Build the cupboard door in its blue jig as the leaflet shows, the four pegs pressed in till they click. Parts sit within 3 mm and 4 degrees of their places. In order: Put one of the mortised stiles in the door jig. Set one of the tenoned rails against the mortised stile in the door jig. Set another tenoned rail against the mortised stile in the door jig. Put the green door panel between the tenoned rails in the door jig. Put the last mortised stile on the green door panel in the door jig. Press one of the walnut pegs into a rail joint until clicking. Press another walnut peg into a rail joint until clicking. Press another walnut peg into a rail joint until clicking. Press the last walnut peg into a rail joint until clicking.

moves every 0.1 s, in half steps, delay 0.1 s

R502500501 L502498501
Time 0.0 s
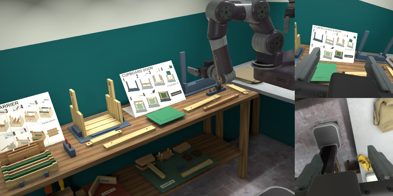C523 R702597677500600499586500550094e706501621 L554613602461506592592495539094e569542545

B504500503
B514499510
B527499520
B540498530
B551498538
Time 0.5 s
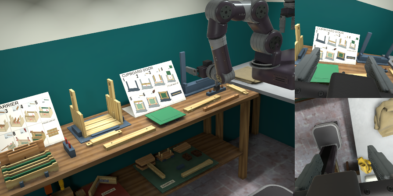C523 R690597689500600500583500556094e699501632 L547613604455506589589495545094e565542548

B559498544
B564499547
L500500497 B564499548
B561499546
B555498541
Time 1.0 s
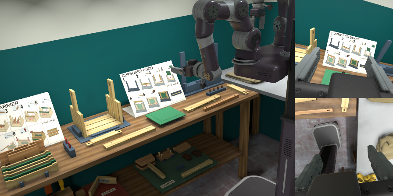C523 R656598717500600499573500568094e673501663 L528614611442506581581495558094e555542558

B547498535
B536499527
B522499517
R507496493
hold
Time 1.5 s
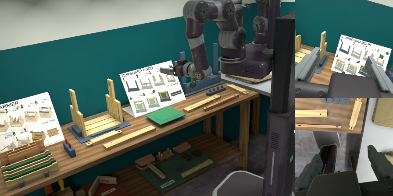C523 R636598730501600499567500574094e658501676 L517614613435506576576494565094e550542562

hold
hold
hold
hold
hold
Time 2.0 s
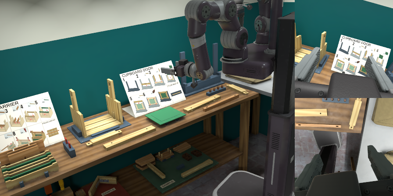C523 R637597729500600499567500574094e658501676 L518613613435506576576495565094e549542562

hold
hold
L497506500492504500476
L490518504480508500500
L479534507463516500500
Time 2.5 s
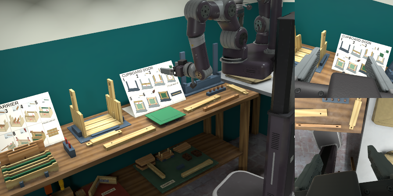C523 R637597728500600499567500574094e658501676 L517615613438511577578499563094e549541564

L470544507448520501500
L465550507439524501500
L460550505436526501500
L456550504436526501500
L455550505436524501500
